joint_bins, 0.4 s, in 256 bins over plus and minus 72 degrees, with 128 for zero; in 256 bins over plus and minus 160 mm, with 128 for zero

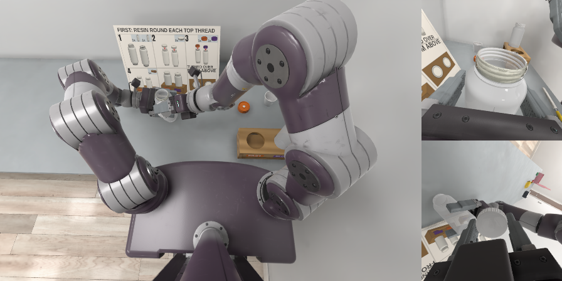R joints -37 11 26 122 122 42 76, 322 165 239, 14 82 -56, -50 55 67, 54. L joints 30 48 48 61 -121 -92 -160, 418 174 119, 1 -99 -17, -100 -1 0, 93. Torso joints 778. Base. Head 2 68. Camera -1 4 769, 37 1 -93, 3 -100 0

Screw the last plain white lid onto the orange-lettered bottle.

128 128 128 128 128 128 128 121 128 128 128 128 128 128 128 171 128 128 128 128 128 128
